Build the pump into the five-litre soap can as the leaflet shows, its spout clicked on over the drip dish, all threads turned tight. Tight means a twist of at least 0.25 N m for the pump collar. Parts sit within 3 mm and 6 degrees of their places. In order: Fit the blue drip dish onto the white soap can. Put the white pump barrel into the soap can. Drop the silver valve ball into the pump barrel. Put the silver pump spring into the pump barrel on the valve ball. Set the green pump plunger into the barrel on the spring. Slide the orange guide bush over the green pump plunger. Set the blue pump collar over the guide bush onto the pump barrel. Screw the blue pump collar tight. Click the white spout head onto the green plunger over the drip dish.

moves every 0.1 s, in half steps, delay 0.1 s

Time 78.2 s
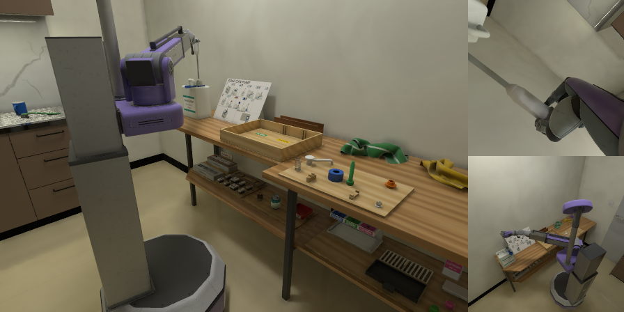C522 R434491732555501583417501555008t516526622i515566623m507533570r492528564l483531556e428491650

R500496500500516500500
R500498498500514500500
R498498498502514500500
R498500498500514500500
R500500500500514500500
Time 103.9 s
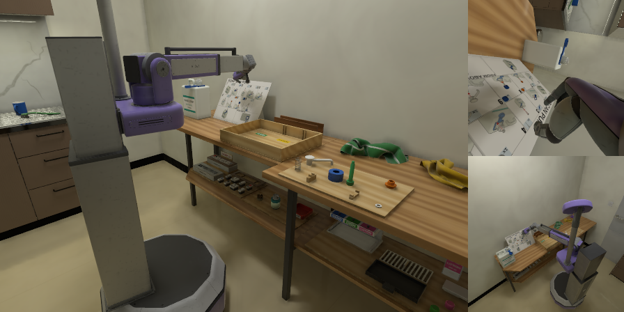C522 R512553690539552576410506542020t515521622i515574623m506537587r491531579l482532570e502521623

R597520387496518500500
R591522383496520500500
R587524379496520500500
R579524376496520500500
R577526374496520502500
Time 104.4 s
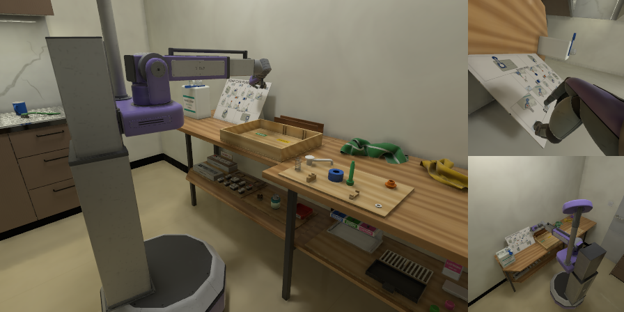C522 R537559662550554568417507556020t515521622i515574623m506537587r491531579l482532570e516525598

R571526368496520502500
R567526366496522502500
R559524364496522502500
R553526364496522504500
R547526360496522504500
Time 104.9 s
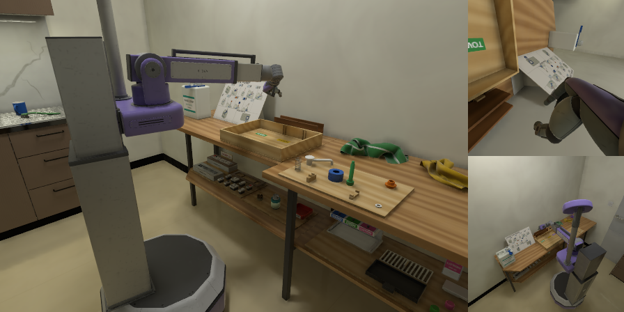C522 R554565629560556557428508569020t515521622i515574623m506537587r491531579l482532570e523529572

R543526358496522504500
R537526356496522504500
R531526354496522504500
R525528354498522504500
R519528354498524504500
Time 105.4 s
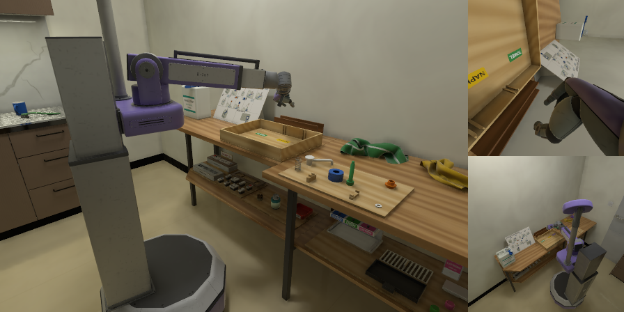C522 R565572593567560544441507580020t515521622i515574623m506537587r491531579l482532570e525534544

R511528352498524504500
R505528352496524506500
R497530350498524506500
R491530352498524506500
R483532354498526506500
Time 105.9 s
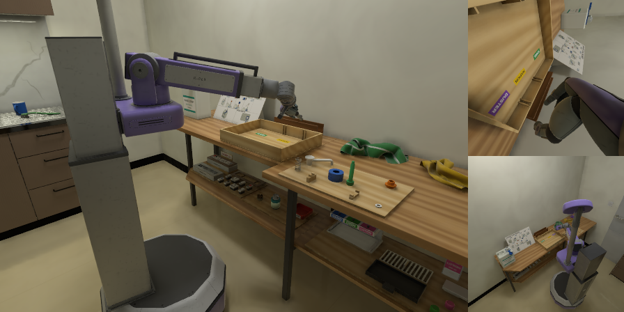C522 R567580556572563530457505590020t515521622i515574623m506537587r491531579l482532570e521539517

R479532356498526506500
R471536356500526506500
R465540358500524508500
R461542368500522510500
R461546378502522510500
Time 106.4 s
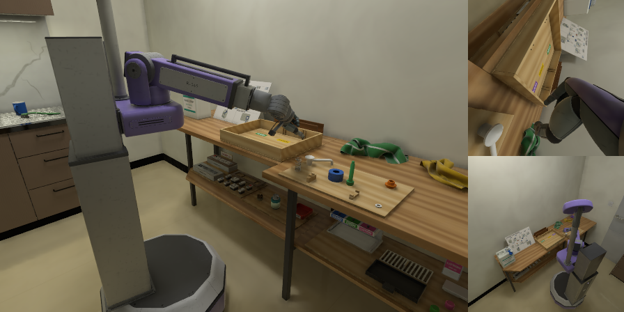C522 R561588520573566516477503597020t515521622i515574623m506537587r491531579l482532570e510545492

R467542400502518508500
R474536426500514506500
R482524456500508504500
R490512478500506504500
R498504492
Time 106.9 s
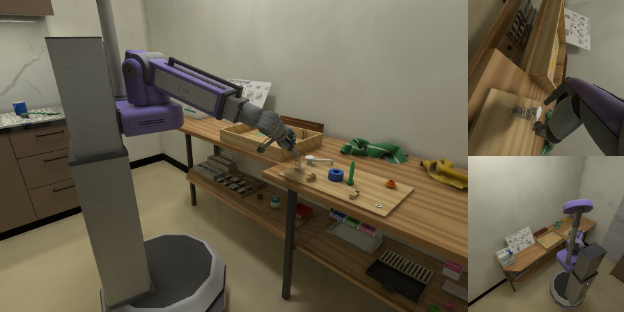C522 R553598497571570508489500599020t515521622i515574623m506537587r491531579l482532570e502552476

hold
R500500500
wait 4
R498500502
hold
hold
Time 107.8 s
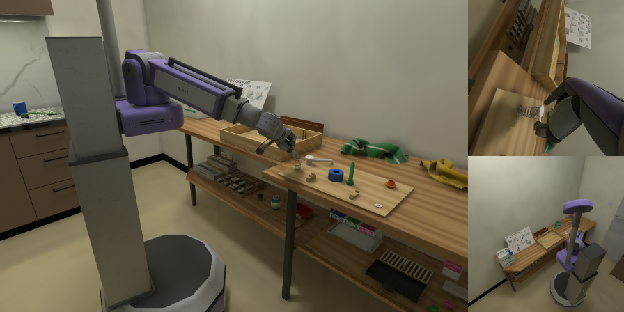C522 R553599496570571507491500600020t515521622i515574623m506537587r491531579l482532570e502552476

hold
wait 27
R502504502
R506510504
R512522504500500498500
R516530504
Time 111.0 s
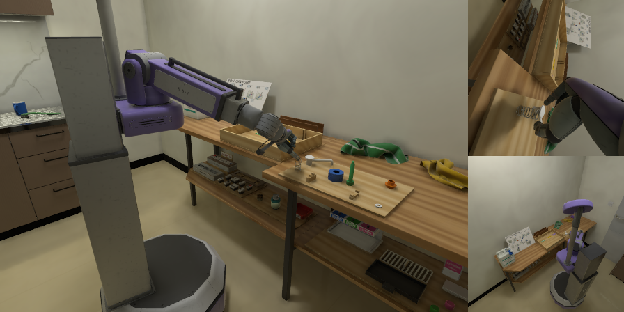C522 R553600497570571507491500600020t515521622i515574623m506537587r491531579l482532570e502553476

R516530504
R514522504t500503500i500497500
R508514502
hold
hold
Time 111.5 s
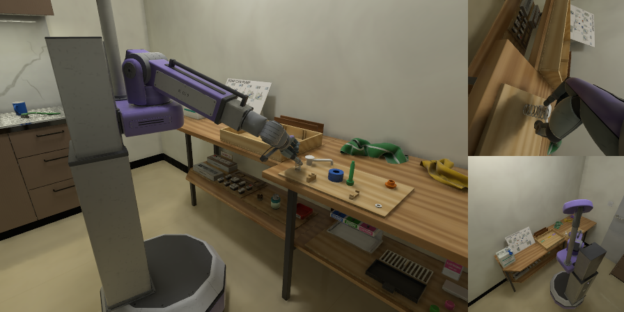C522 R557606497571570507491500600016t515523622i515572623m506537587r491531579l482532570e506559476

Rt500501500i500494500
Rt500505500i500492499
hold
Rt500505500
Rt500505500i500499500
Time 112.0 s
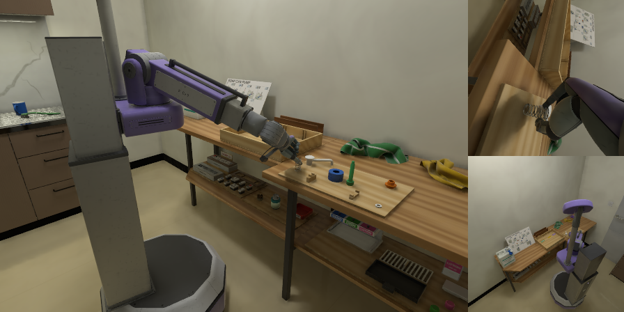C522 R557606497571570507491500600008t515527622i515564622m506537587r491531579l482532570e506559476

Rt500504499m500499499r500500499l501500500
Rt501509497i501492499m500498496r500499496l501499497
Ri501490498l502499496
Rt501511497i502487497m500498496r500499496
R500494500t501512497m500498496r500499496l502500496
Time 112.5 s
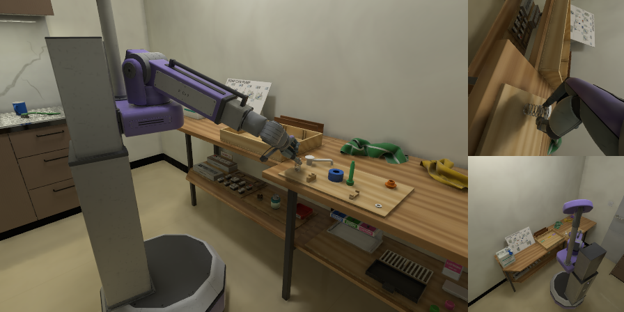C522 R557606497571570507491500600004t515530622i516564622m506535583r491530576l483531567e506559476

R500488500m500498496r500499496l501499496
R500470500t501513496m500499496r500499496l501499496
R498456500m500499496r500499496l501499496
R498444500m500499496r500499496l501500497
R500442500m500499496r500499496l501500497
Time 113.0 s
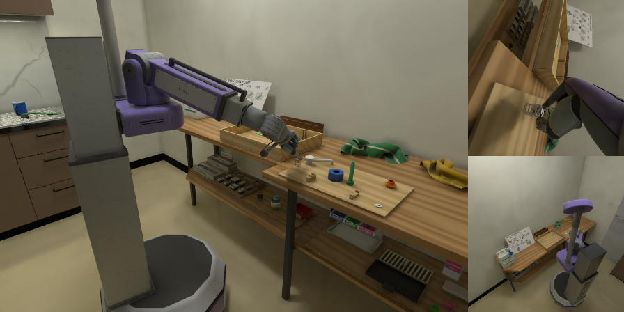C522 R557600497571571507491500600003t515530622i516563622m507533577r492529571l484530561e505554476

R500456500m500499496r500499496
R500476502m500500496r500500496l500501498
hold
hold
Rm500500498r500500497
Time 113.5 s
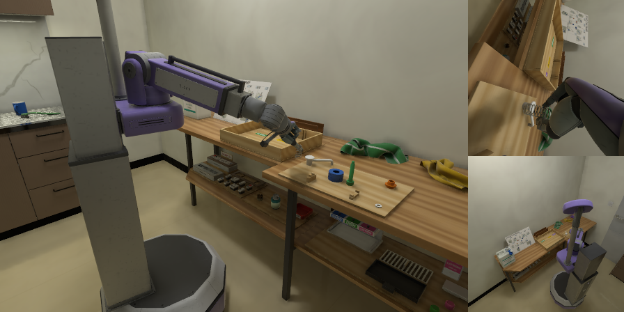C522 R557592497571571507491500600003t515530622i516563622m507532572r492528566l483531557e505547477

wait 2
R502494508498498500500
R506486522498496498500
R512472546498492496500
R516462570498488496500
R523452596498484496500
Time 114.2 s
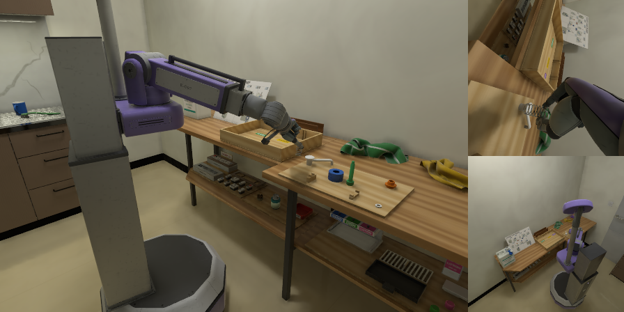C522 R558590502571570508488501599003t515530622i516563622m507532570r492528565l483531557e506545480

R527448616498480494500t502514496i502487497r500501498
R527448628498478494500t502516495i502486497
R523454634500476496500i502485496
R517460638500476496500
R513466642500476496500
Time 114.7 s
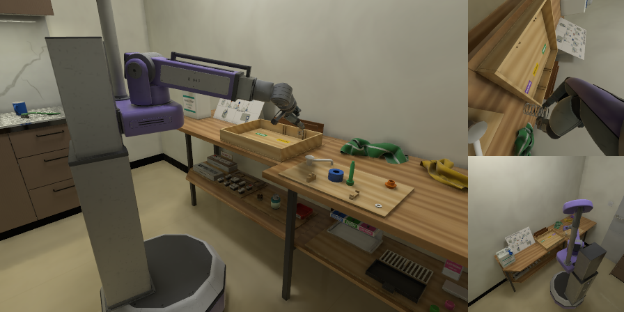C522 R564578530571568518472504596002t515530622i516563622m507532570r492529564l483531556e515536500

R507470642500476498500
R503470642502476498500
R497470642502476498500
R491472642502476498500
R485472642502476498500
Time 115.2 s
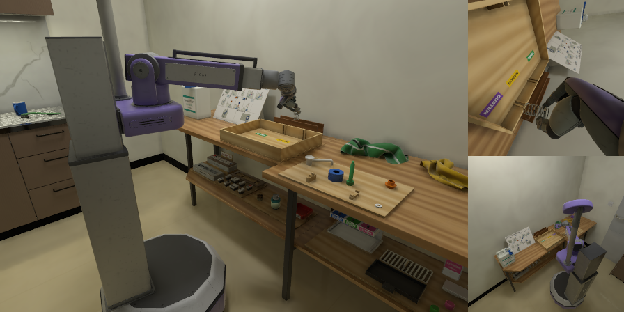C522 R566570566568567531454506589002t515530622i516563622m507532570r492529564l483531556e523530525

R479472642502476498500
R473472640502478498500
R467474638502478500500
R461474636502478500500
R455474636502478500500
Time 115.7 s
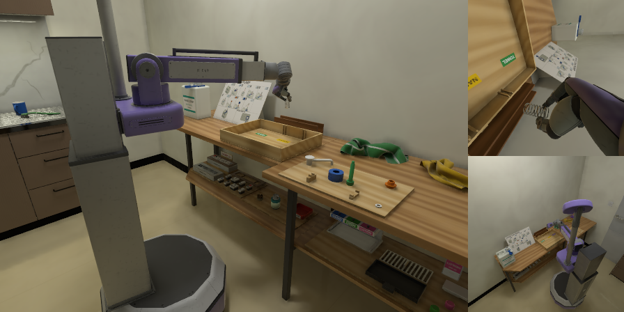C522 R561564601561566543438506578002t515530622i516563622m507532570r492529564l483531556e525525552

R451474632502478498500
R447474630504478498500
R441474630504480500500
R435472628502480500500
R431472624502480500500
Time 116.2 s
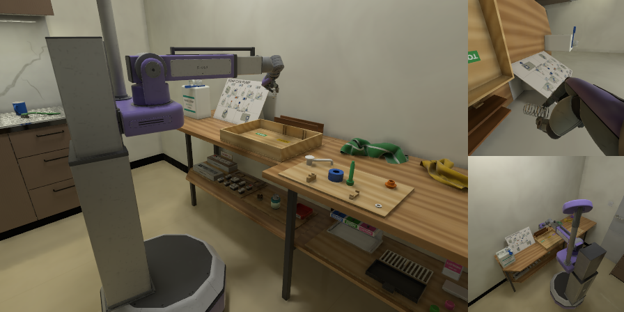C522 R549558635553565554425506566002t515530622i516563622m507532570r492529564l483531556e523520579

R427474620502480500500
R423476618502480502500
R417474619502480502500
R413474613502480502500
R407474609502482500500
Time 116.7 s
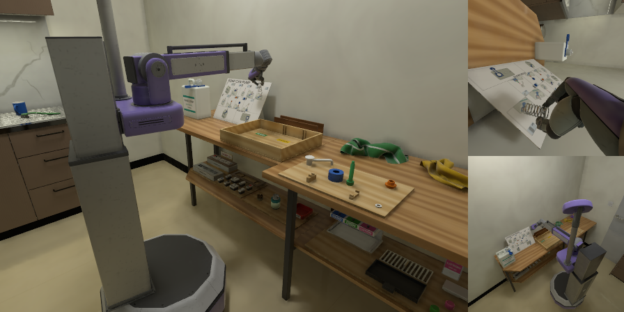C522 R531552666543566562415506553002t515530622i516563622m507532570r492529564l483531556e515515606

R405476603502482500500
R399474601502482502500
R397472597502482502500
R391470593500484502500
R389472587500484502500
